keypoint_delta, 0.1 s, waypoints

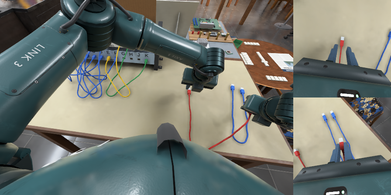R 381 388 243, 33 81 49, 83 0 -55, 13. L 196 400 367, 11 91 40, 97 0 -26, 28. Base. Head 8 52. Camera 462, 0 79 61, 100 0 0

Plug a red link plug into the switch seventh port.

R499500500512500493490500507 L499518486504485530503485527 B500500500 E499498
